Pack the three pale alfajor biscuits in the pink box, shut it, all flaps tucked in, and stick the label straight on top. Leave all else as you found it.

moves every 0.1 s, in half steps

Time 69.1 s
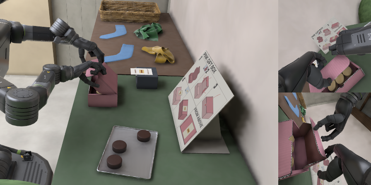C530 R463652540578562508536445576053t515513624i524583625m506580625r490540566l479539559e414626440 L453648566529596496405529514051t515486624i524420625m506420625r490460566l478461560e404641644

R529458456512518560500i500498500e479422482
R536460460513522566500 L499502502
R538460461511522567500 Lt500501500
R540464468510516569500i500499500
R544466485507508566500 L499498502
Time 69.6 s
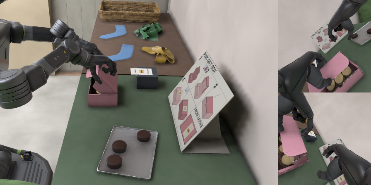C530 R472644530533594506572471563052t515513624i524581625m506580625r490540566l479539559e410609437 L453649566529596496406529515051t515486624i524420625m506420625r490460566l478461560e404642644

R545476527497484550500
R542488572491458529500
R537500599485440511500
R532506605484436500500
R530508607485434496500 Lt500500501
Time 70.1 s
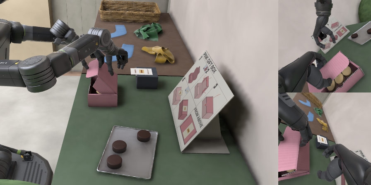C530 R482643549513599503544491589052t515513624i524580625m506580625r490540566l479539559e423606457 L453649566529596496406529515052t515487624i524420625m506420625r490460566l478461560e404642643

R529508603487438494500e548520627
R526506593488444493500e533518622
R521504578491452492500e522516613
R511504546495470496500e512508576
Re504500532
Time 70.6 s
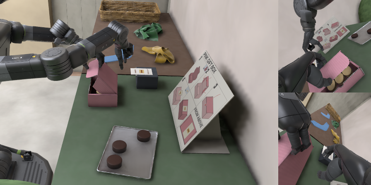C530 R487645568515599501506498600052t515513624i524580625m506580625r490540566l479539559e431610485 L453649567529596496406529515052t516487625i524420625m506420625r490460566l478461560e404642643

Lt499501499
hold
hold
hold
hold
L500500500
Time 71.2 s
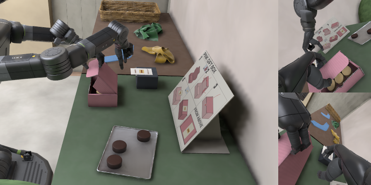C530 R487645568515599501506498600052t515513624i524580625m506580625r490540566l479539559e431610486 L453649567529596496406530515052t515487624i524419625m506420625r490460566l478461560e404642644

hold
Lt500499500
hold
hold
R498530499
R497564497
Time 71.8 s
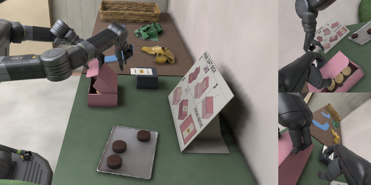C530 R487647568516599501506498600052t515513624i524580625m506580625r490540566l479539559e431611485 L453649567529596496406530515052t515487624i524419625m506420625r490460566l478461560e404642644

R497590497
R497590497 L500500500
R494584498 L502508501i500501500
R493574499e501532496 L504518501500502500500
R490562499e500526494 L506528500
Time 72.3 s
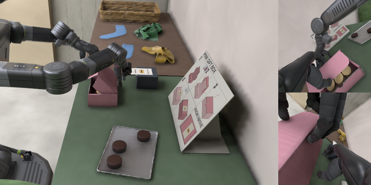C530 R486670567515599501506498600052t515513624i524580625m506580625r490540566l479539559e432622482 L454651567529596496406529515053t515488624i524419625m506420625r490460566l478461560e403643644

R487552500 L506534500t499498500
R490532499500502500500 L507536501t499497501
L507536501
L512536502t499495500i500503500
L514536502t499494500m500500501
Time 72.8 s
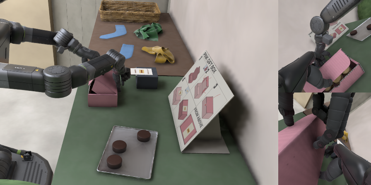C530 R485676567515599501507498600052t515513624i524580625m506580625r490540566l479539559e432626481 L456660567529595495406530515056t515490625i524418625m506420625r490460566l478461560e401648645

L514536502t499493500i500504501
L508536499
L496530499500500503500t499492499
L483526499501500508500t499491499i500505500
L479524498503500521500t499491499e507494495
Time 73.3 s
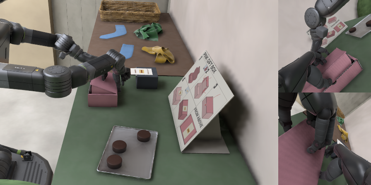C530 R485676567515599501507498600052t515513624i524580625m506580625r490540566l479539559e432626481 L456666567527596495405527515055t515488625i524418626m506417626r490460566l478461560e399652645

Rt500500501 L480522496505500531500i499505499
L483524496505500528500t499493499m500504499
L486526498503500518500m500505499
Rt501501500 L490520499t500498499
Lt501504500i500499500
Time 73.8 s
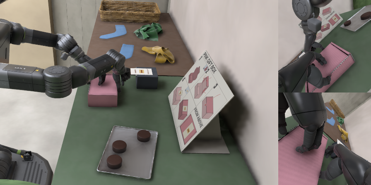C530 R485676567515599501507498600052t514513625i524580625m506580625r490540566l479539559e432626481 L452671567512599498402512516044t514481624i523423625m506419625r490460566l478461560e401651644

Lt501506501i500498500m500504500
Li501498500
Li501497500
hold
Rt501500499
Lm500505500
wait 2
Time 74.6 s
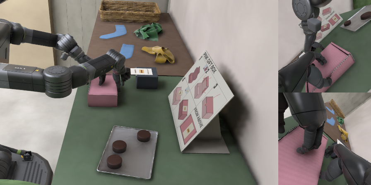C530 R485676567515599501507498600051t515514624i524580625m506580625r490540566l479539559e432626481 L453671567512599498402512516052t515487625i524420625m506419625r490460566l478461560e401651644

R504470501t501500500 L499478504500500500500t500494500i500506501m500506501
R510442498 L505450512499498492500t500489500i500511501m500511501
R505416488 L524436533496494471500t500496500i499502500m500501500
R493410474e496454481 L541448553493492452500t501483497i499508498m500507498r500499498l501500498
R477414447505506504500t499500500 L557470569493488447500t500498500i500504500m500504500r499500500l501500500
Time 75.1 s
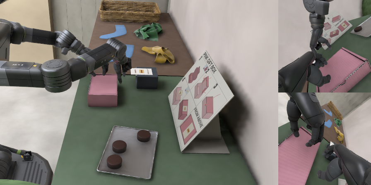C530 R485660564515599501507497600051t516514624i524580625m506580625r490540566l479539559e431619480 L459661575534594496407534511029t516473624i523429625m506428625r490460565l479461559e398650649

R461432425511514509500 L564488573496488449500t500493498i500506499m500505499e447522550
R451454403517520511500 L570504572497486453500t501483495i499511498m499510497r500500498l500499498e449526538
R446468397520524514500 L571510571499484457500t500503500i500499500m500500501r500500501l500500501e456530528
R448478404520522514500 L570516569499484460500t499508502m500498501l500500501e462536515
R456484421517518511500 L568520568500486463500t499512503e469538505
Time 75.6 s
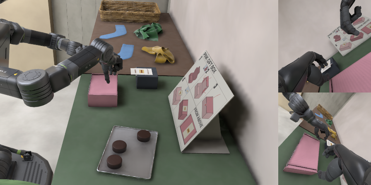C530 R473650542507599514526485595051t515514624i524580625m506580625r490540566l479539559e422616452 L479662593566575502425566499026t515473624i524432625m506432625r490460566l479461560e386656658

R473492454509510508500 L563526556499490470500m500498500e481534497
L557530541498494480500
R497498500500500503500 L552532525
R499498502 L543530518500498497500
L525520508
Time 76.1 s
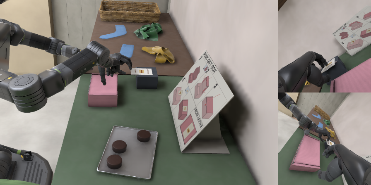C530 R471650538505599516529483594051t515514624i524580625m506580625r490540566l479539559e418617445 L492670601574567504433574496030t515476624i524431625m506431625r490460566l479461560e384662655

hold
hold
hold
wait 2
L510498501t500497500i500502500m500502500
L521498502t500494500i500505500m500504500
